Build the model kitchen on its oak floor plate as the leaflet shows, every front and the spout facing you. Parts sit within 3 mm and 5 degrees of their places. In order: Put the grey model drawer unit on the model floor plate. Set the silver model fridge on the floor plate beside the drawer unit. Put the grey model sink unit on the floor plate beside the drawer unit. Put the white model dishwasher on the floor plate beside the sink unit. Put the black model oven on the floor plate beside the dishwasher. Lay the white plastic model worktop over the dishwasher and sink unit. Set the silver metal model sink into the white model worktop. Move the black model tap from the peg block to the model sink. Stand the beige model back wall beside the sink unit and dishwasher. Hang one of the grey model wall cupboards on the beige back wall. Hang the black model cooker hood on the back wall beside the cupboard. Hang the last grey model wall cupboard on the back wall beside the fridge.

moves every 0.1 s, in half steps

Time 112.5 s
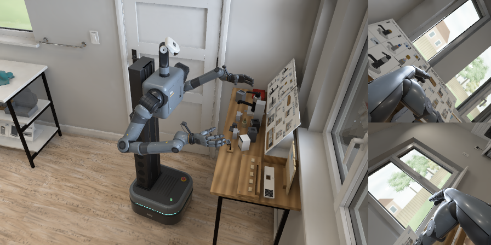C537 R553778589593484534531481407096t517487622i529606624m506607625r482607621e421821612 L611780735514492401402511486096t517513622i529394624m506393625r482393621e497822780

hold
R500498500
R500494503504498498500
R503484507509494491500
R503474510515490486500
R504464512522488483500
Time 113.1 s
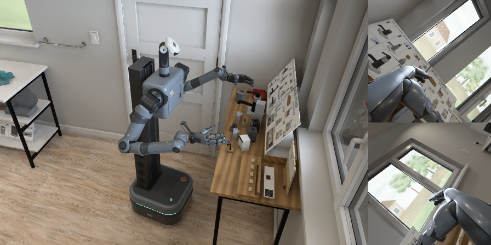C537 R553774591590477536533485407096t517487622i529606624m506607625r482607621e422821611 L611780735514492401402511486096t517513622i529394624m506393625r482393621e497822780

R502454514528484478500
R500444514534480473500
R498438513539476469500
R496432509544474465500
R493428503551470463500
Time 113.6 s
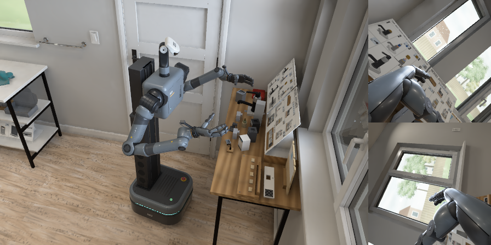C537 R553760594575447539547502412096t517487622i529606624m506607625r482607621e429823608 L611780735514492401402511486096t517513622i529394624m506393625r482393621e497822780

R492426494557466462500e543506477
R492428487562462461500e546502474
R492434477568460460500e551502477
R495440469572458460500e555502478
R503450461578456462500e559500478
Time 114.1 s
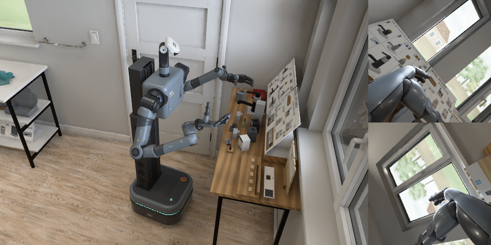C537 R550739590537409516578522442096t517487622i529606623m506607625r482607621e442824601 L611780735514492401402511486096t517513622i529394624m506393625r482393621e497823780

R515464454582454465500e564498479
R529478452585452467500e565494477
R544492455587450471500e567490479
R559508461589448478500e567486479
R573522473592448484500e568482477
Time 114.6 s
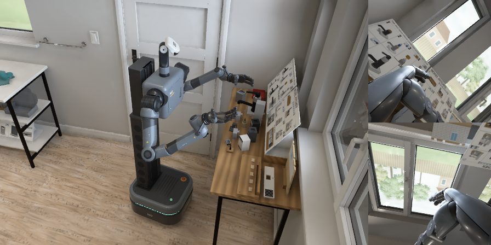C537 R558733575516417447599515506096t517487622i529606623m506607625r482607621e459822595 L611780735514492401402511485096t517513622i529394624m506393625r482393621e497822780

R589534489593450490500e568478477
R599544509590452498500e569472478
R604554530590452505500e567468479
R605562550587454513500e566466480
R598566569584458520500e563462484
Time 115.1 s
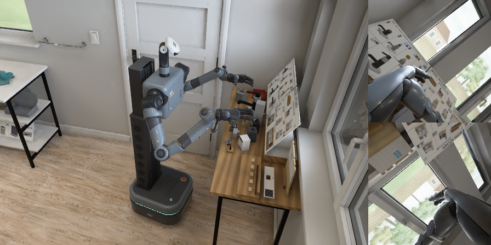C537 R585748577546479414586488549096t517487622i529606623m506607625r482607621e478815590 L611781735514492401402511485096t517513622i529394624m506393625r482393621e497822780

R588572587581460528500e560458484
R576574600578464531500e555458485
R565578605577468533500e550458489
R554578604581472535500e541460490
R543574599586478534500e534464490
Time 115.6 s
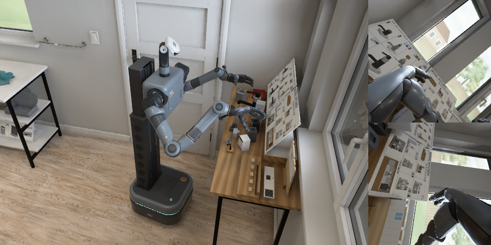C537 R606771604564551443576468557096t517487622i529606623m506607625r482607621e492804587 L611780735514492401402511485096t517513622i529394624m506393625r482393621e497822780

R533568595591484535500e529466491
R525560586589492536500e523470492
R516548578587498537500e520470492
R511538571583504539500e517472493
R505528562575506539500e515474493
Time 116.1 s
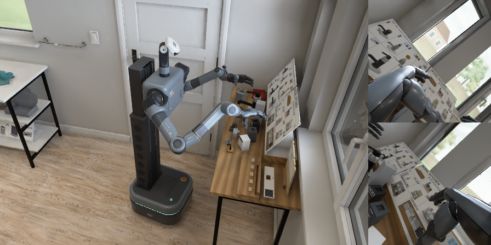C537 R611787629541591506586459530096t517487622i529606623m506607625r482607621e499796585 L611780735514492401402511485096t517513622i529394624m506393625r482393621e497822780

R503520554568508539500e513478495
R501512547562510537500e512480496
R501506540555512534500e511480495
R498504533547512534500e508482496
R499500526539510528500e507486497
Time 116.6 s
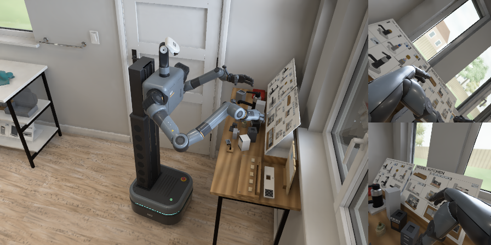C537 R611791643514583553598481503096t517487622i529606623m506607625r482607621e502790584 L611781735514492401402511486096t517513622i529394624m506393625r482393621e497823780

R499500522533508523500e507486497
R500498517525506520500e506490499
R499498512518506516500e504494501
R500498507513504509500e501496498
R500498503507502505500
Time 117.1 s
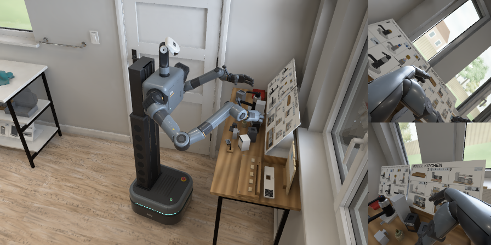C537 R611790647505571570600498495096t517487622i529606623m506607625r482607621e503788584 L611781735514492401402511486096t517513622i529394624m506393625r482393621e497822780

hold
hold
hold
R510530497t500505501i500496501m500495500r500495500
R522560493t500510502i499490501m500489500r501490500
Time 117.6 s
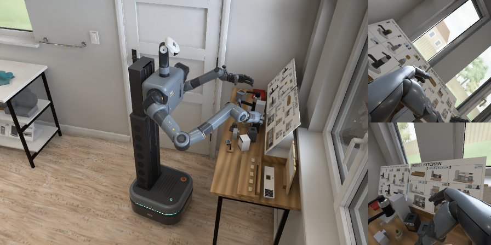C537 R612794647505571571600499495096t517490623i529603624m506604625r482604621e504788584 L611780735514492401402511486096t517513622i529394624m506393625r482393621e497823780

R533586489t500510501i499489501m500488500r501488500
R536594487t500507500i500495500m500495500r501490500
R531584490t500505500i500495500m500495500r500495500
R525562493i500498500m500498500r500498500
R513534495t500511501i499493501m500495500
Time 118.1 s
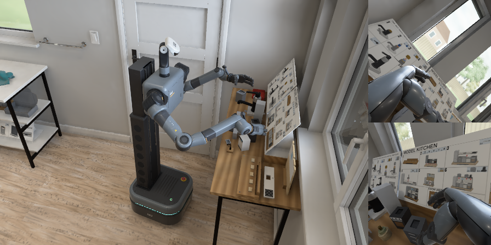C537 R620814644504571571600499495076t517501624i528593625m506594625r483593621e506794590 L611781735514492401402511485096t517513622i529394624m506393625r482393621e497823780

Rt500502500i500499500m500499500
R500502500t500499500m500499500
hold
hold
hold
R500518517
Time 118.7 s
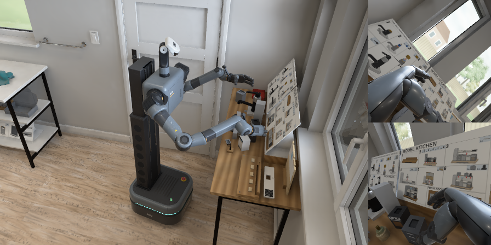C537 R620815644505571571600499495074t517502624i528592625m506592625r483592621e506795590 L611781735514492401402511486096t517513622i529394624m506393625r482393621e497823780

R500536534
R502544543
R503540541
R502536538
R503532534
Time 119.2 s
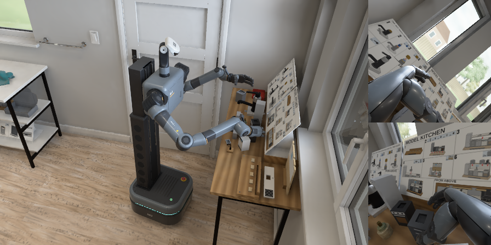C537 R621825655505571571600499495074t517502624i528592625m506592625r483592621e507800596 L611781735514492401402511486096t517513622i529394624m506393625r482393621e497823780

R501530530
R500524527
R501514516
hold
hold
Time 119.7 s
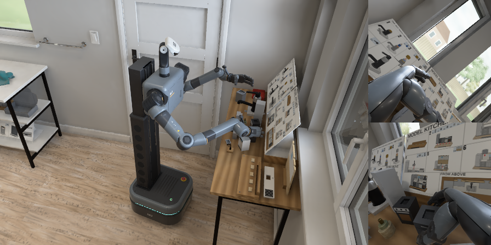C537 R621830660505571571600499495074t517502624i528592625m506592625r483592621e508802599 L611781735514492401402511486096t517513622i529394624m506393625r482393621e497823780

R498500499t500502500i500498500m500497500r500497500
Rt500504500i500495500m500495500r500495500
Rm500495500
Rt500504500i500495500m500495500r500495500
Rt500504500i500495500m500495500r500495500
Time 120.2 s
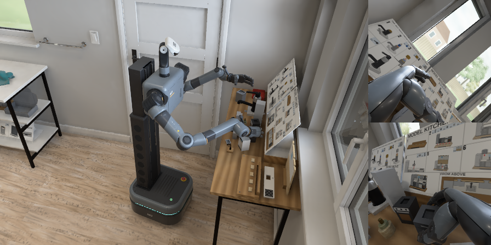C537 R621830660505571571600499495063t517506624i527586625m506586625r484586621e508802599 L611781735514492401402511486096t517513622i529394624m506393625r482393621e497823780

Rt500504500i500495500m500495500r500495500
Rt500504500i500495500m500495500r500495500
Rt500504500i500495500m500495500r500495500
Rt500504500i500495500m500495500r500495500
Rt500504500i500495500m500495500r500495500
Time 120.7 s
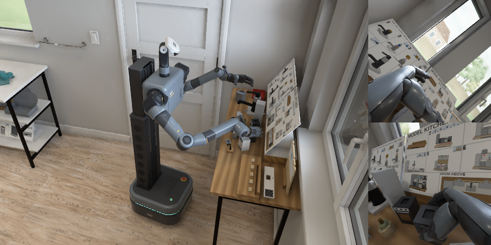C537 R621830660505571571600499495051t517511624i526579625m506579625r485579621e508802599 L611780735514492401402511486096t517513622i529394624m506393625r482393621e497823780

Rt500504500i500495500m500495500r500495500
Ri500498500m500499500r501494500
Rt500512499i500495499m500498499r500498500
Rt501521497i499491498m500496498r500498499
Rt501523496i499490498r500497499
Rt501523496i499488498m500493499
Rr500497500
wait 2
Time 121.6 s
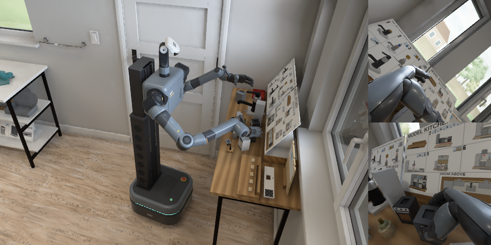C537 R621830660505571570600499495047t517513624i526576624m506577625r485577621e508802599 L611780735514492401402511486096t517513622i529394624m506393625r482393621e497823780

R500472500498500499500
R500446500e506478485
R498428499
R497426500
R498424499
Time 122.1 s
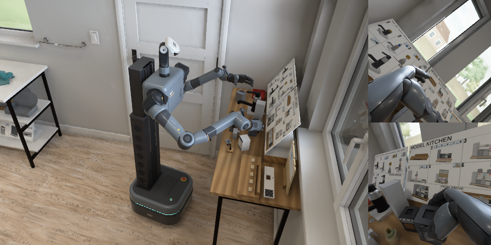C537 R621817660505571570600498494047t517513624i526576624m506577625r485577621e509797596 L611780735514492401402511486096t517513622i529394624m506393625r482393621e497823780

R497428493
R495432469500502500500
R490444441500504500500
R487464415502506501500
R484484398502506501500
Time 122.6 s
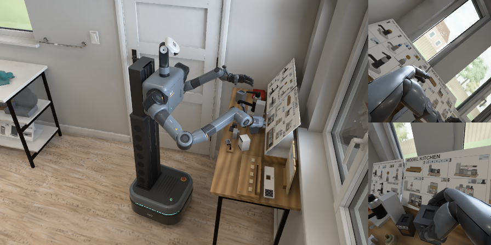C537 R619801646508571570600498491047t517513624i526576624m506577625r485577621e507792589 L611781735514492401402511486096t517513622i529394624m506393625r482393621e497823780

R484494388500508500500
R483498390500508500500e457490460
R483498390500508500500e461486462
R483500390500508500500
R484498388500508500500
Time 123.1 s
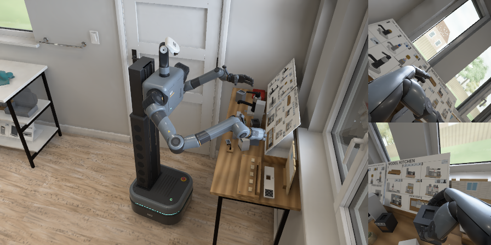C537 R614801616513571569599498483047t517513624i526576624m506577625r485577621e496790580 L611781735514492401402511486096t517513622i529394624m506393625r482393621e497822780

R484502391500506500500
R485516394500506500500
R485538404500508500500
R489560426t503522496r500496499
R492570453499504502500
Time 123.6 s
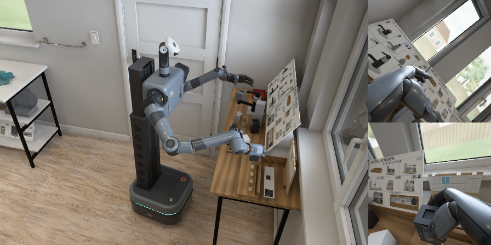C537 R610811591517571569597498478047t517513624i526576624m506577625r485577621e490790576 L611780735514492401402511486096t517513622i529394624m506393625r482393621e497822780

R496570478
R500556493
R500534500
hold
R500502500
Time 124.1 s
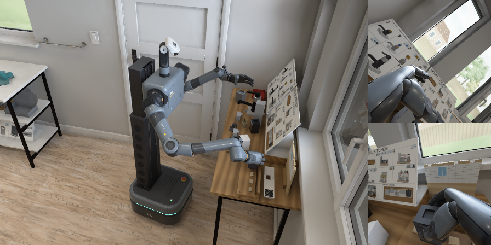C537 R610821589517571568597499477047t518513624i526576625m506576625r485576621e490794578 L611781735514492401402511486096t517513622i529394624m506393625r482393621e497822780

hold
hold
hold
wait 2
R497496500
hold
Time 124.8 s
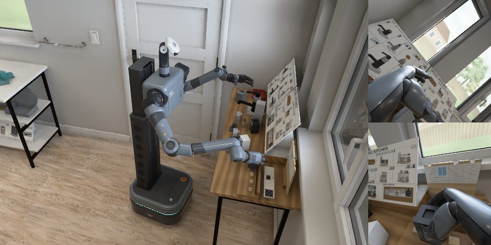C537 R610821590517571568597499477047t518513624i526576625m506576625r485576621e490794578 L611781735514492401402511486096t517513622i529394624m506393625r482393621e497822780

hold
R500500500t501522496
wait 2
R500502500500500497500
R500506500
R500508500
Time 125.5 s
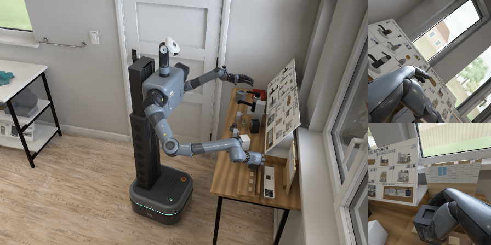C537 R610822589518571568597497477047t518513624i526576625m506576625r485576621e489795578 L611780735514492401402511486096t517513622i529394624m506393625r482393621e497822780

R500508500501498498500
R500510500
R500510500
R501508498
R501508498
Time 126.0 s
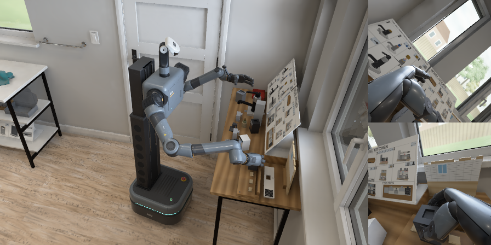C537 R611825589518571569597497478047t518513624i526576625m506576625r485576621e490796579 L611780735514492401402511486096t517513622i529394624m506393625r482393621e497822780

R500508500
R500508500
R500506500
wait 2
Rt500511499i500494499m500496499r500499500
Rt500499500i500499500m500499500r500499500
Ri500501500m500501500r500501500
Rt500499500i500502500m500502500r500502500
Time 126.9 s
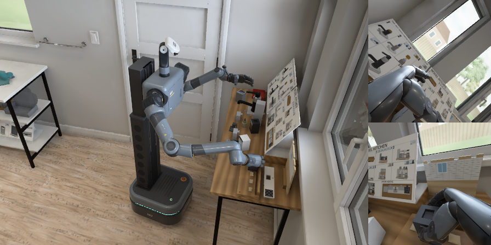C537 R611826589518571568597497478050t518511624i526578625m506578625r485577621e490796580 L611781735514492401402511486096t517513622i529394624m506393625r482393621e497822780

Rt500499500i500502500m500503500r500503500
Rt500498500i500503500m500503500r500503500
Rt500494500i501507500m500508500r499508500
Rt499496500
Rt499498500
Ri500502500r500502500
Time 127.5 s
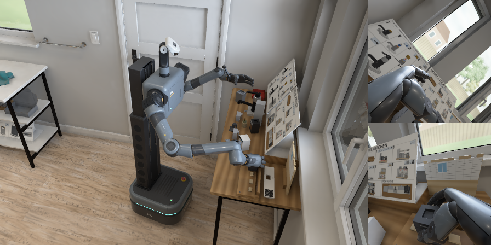C537 R611826589518571568597497478063t517506624i527585625m506586625r484585621e490796580 L611781735514492401402511486096t517513622i529394624m506393625r482393621e497822780

R499486494 L501500498503502495500t500495501i499505501m500506500r501506500
R494464484 L501502496511504488500t500489502i499511501m500511500r501511500
R486446475498502499500e483474476 L503504492516506482500i499511501m500512500r501512500
R474440471494504498500e468474470 L504504491520506475500t500493500i500505500m500505500r500505500
R455438470488508496500 L504506488522508472500t500496500i500504500m500505500r500505500
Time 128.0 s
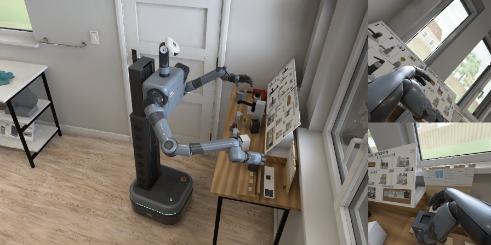C537 R608816585519572567597496476063t517507624i527586625m506586625r484586621e487792576 L612782734510501400404525491080t517502624i528406625m506405625r483405621e501824778

R432438471483512493500 L504506488524508470500t500497500
R414450473477514491500 L504506488525508471500t500494501i500504500
R401470474474516489500 L503506490525508471500t500499500i500501500
R395486472474518489500 L503506490524510473500t500495500i500503500m500502500
R395496472473520490500 L504506488522508472500t500502499i500499500m500501500
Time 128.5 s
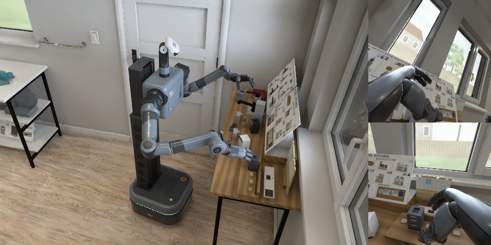C537 R585806576535582546592481465063t517507624i527586625m506586625r484586621e457787568 L612784730504522402414550507072t517497624i528409625m506408625r483408621e509824777

R396500473473520490500 L504506488522508472500m500499500
R398502474473518490500e378488524 L504506488524508473500m500499500
R396502473471518489500 L504506488525508471500t500501500
R396502473471518489500 L504506488524508470500
R394504469471520489500 L502506487524508470500
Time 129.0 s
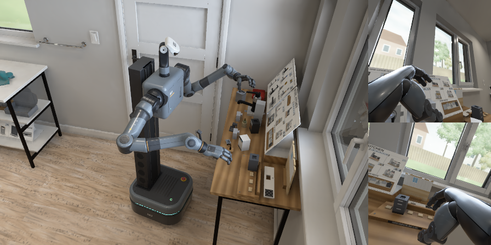C537 R558805569549586516582462457063t517507624i527586625m506586625r484586621e425786576 L613787727506541409431568526074t517499623i528408625m506408625r483408621e516823776

R396504468471520489500 L502506487524508473500
R394508466471520489500 L502506487524508473500
R396516468470520491500 L504506488525510471500
R400534468471520492500 L504508488525508471500
R409554470474520491500 L502508487522508472500
